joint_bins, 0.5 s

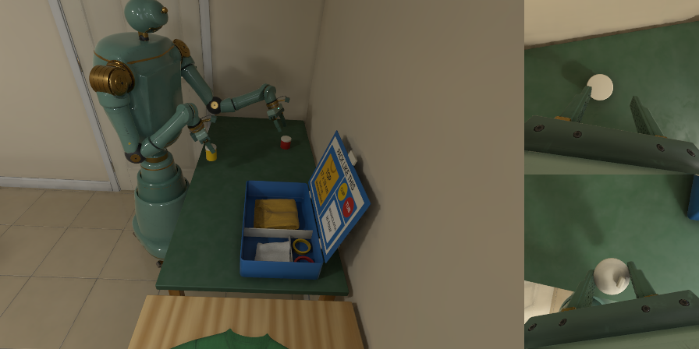R joints 7 1 -32 132 134 134 126, 354 -47 909, 34 28 -90, 62 -79 -1, 51. L joints 43 -9 31 80 140 103 111, 619 320 894, 49 -8 -87, -17 -99 0, 64. Torso joints 358. Base. Camera 860 -1077 1597, -19 78 -59, 96 27 5

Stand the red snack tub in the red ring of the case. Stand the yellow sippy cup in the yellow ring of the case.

128 128 128 128 128 128 128 103 131 133 140 104 134 105 134 180 128 128 128 128
